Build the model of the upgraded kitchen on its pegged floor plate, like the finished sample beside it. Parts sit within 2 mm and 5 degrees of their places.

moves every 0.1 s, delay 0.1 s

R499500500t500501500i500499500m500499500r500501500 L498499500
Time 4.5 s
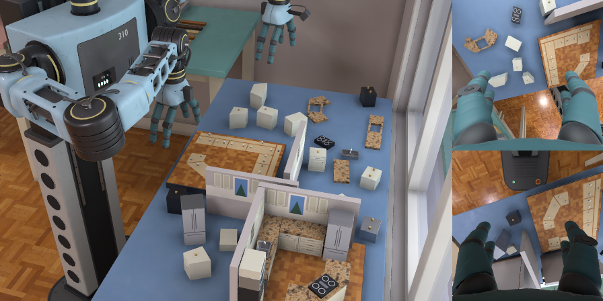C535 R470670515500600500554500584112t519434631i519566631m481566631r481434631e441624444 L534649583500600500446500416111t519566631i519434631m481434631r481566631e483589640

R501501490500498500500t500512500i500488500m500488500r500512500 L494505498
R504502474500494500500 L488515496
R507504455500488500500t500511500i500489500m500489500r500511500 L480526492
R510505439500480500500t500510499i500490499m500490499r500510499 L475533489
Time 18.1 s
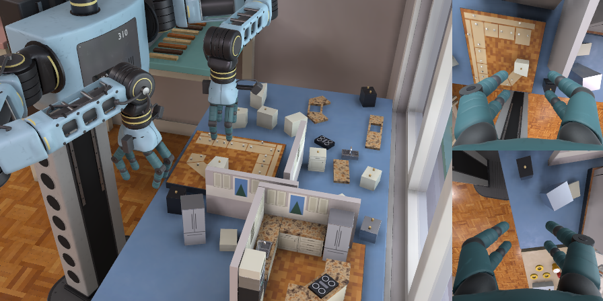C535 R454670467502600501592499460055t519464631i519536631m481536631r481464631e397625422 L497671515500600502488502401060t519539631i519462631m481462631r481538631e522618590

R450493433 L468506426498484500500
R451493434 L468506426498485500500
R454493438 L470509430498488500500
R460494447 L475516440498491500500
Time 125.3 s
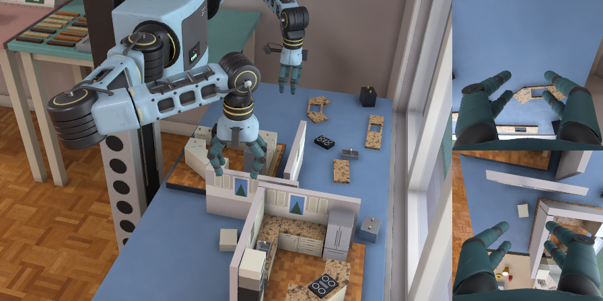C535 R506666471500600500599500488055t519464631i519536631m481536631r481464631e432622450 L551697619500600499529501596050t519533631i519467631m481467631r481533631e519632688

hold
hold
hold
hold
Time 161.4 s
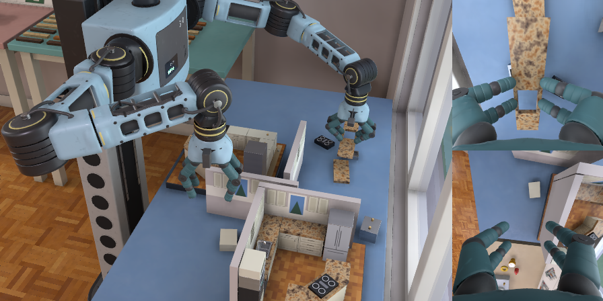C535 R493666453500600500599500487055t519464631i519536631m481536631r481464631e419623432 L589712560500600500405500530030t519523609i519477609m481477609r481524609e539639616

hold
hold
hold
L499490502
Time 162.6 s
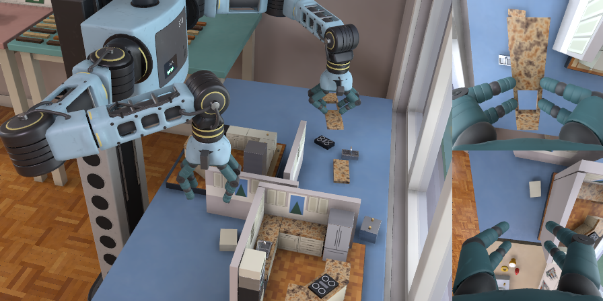C535 R492666452500600500599500487055t519464631i519536631m481536631r481464631e419623432 L571685559501600500400501502030t519523609i519477609m481477609r481524609e539629628

L445475502500457501500
L442488502500453502500
L439495502500450502500
L435498502500448501500
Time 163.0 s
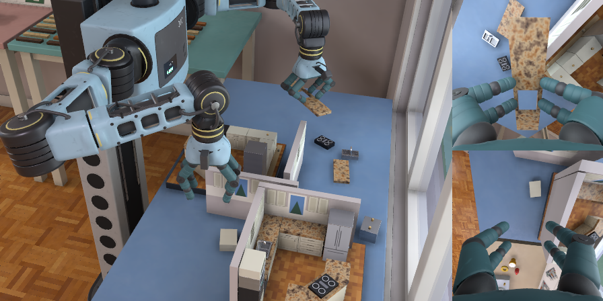C535 R492666452500600500599500487055t519464631i519536631m481536631r481464631e419623432 L553677560501600500412501453030t519523609i519477609m481477609r481524609e537626634

L434500502500449501500e499497503
L439503502500457501500e500498500
Re501500500 L448509502500466502500
L458523501500475502500
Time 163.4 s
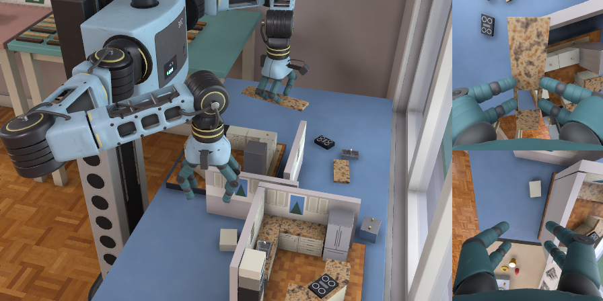C535 R492666452500600500599500487055t519464631i519536631m481536631r481464631e419623432 L534677560501600500446500416030t519523609i519477609m481477609r481524609e536626636

L465537501500482501500
L468548501500488501500
L469550501500492501500
L476544501500495500500
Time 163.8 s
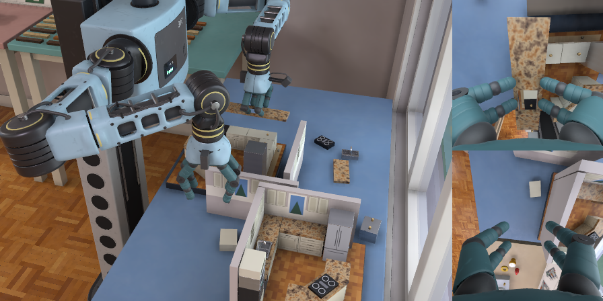C535 R492666452500600500599500487055t519464631i519536631m481536631r481464631e419623432 L520690560500600500469500405030t519523609i519477609m481477609r481524609e537630635

L483535502
L491521502499499500500
hold
hold
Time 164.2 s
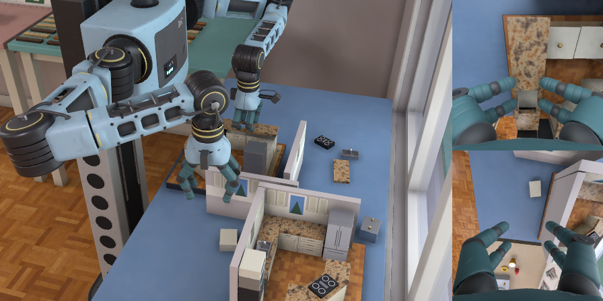C535 R492666452500600500599500487055t519464631i519536631m481536631r481464631e419623432 L515701560500600500472500404030t519523609i519477609m481477609r481524609e537637633

hold
hold
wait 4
L498501501
L496502501
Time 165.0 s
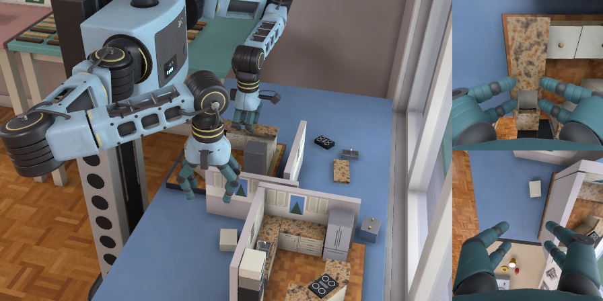C535 R492666452500600500599500487055t519464631i519536631m481536631r481464631e419623432 L515701560500600500472500404030t519523609i519477609m481477609r481524609e536637633

L496503501
L497503501
L498504501
L499504501
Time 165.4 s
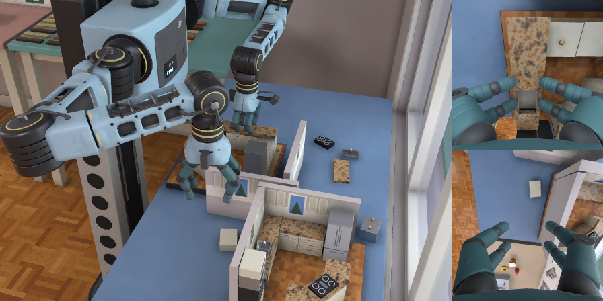C535 R492666452500600500599500487055t519464631i519536631m481536631r481464631e419623432 L514702560500600500472500404030t519523609i519477609m481477609r481524609e536638633

L499505501
L500505501
hold
hold
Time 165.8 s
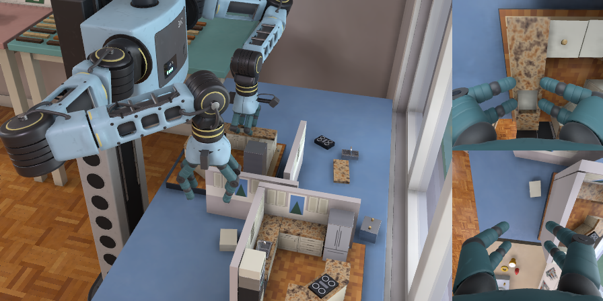C535 R492666452500600500599500487055t519464631i519536631m481536631r481464631e419623432 L514704560500600500472500404030t519523609i519477609m481477609r481524609e536639633

hold
L499500501t500497499i500504498m500505498r500496498
Lt500500501i500500501m500500501r500500501
L499499501t500502500i500498500m500498500r500502500
L500498501t500503502i500497502m500497502r500503502
L500498501i500497502m500496502
L500495501i500497502
L503484500501499500500
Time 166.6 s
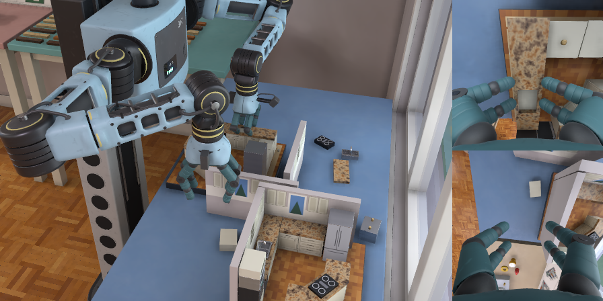C535 R492666452500600500599500487055t519464631i519536631m481536631r481464631e419623432 L514704560500600500472500404034t519526611i519475610m481475610r481526610e536639633

L509471498501496500500
L524460492500488500500
L540454487500479500500
L553454482500467500500
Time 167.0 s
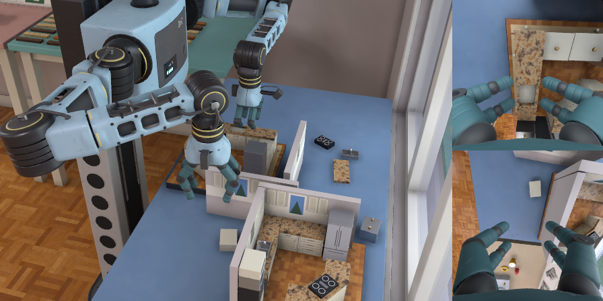C535 R492666452500600500599500487055t519464631i519536631m481536631r481464631e419623432 L516698560500600501475500403036t519526611i519474611m481474611r481526611e537635633

L560458480500457500500
L560469480500451500500
L559481480500448499500
L559491480500446499500
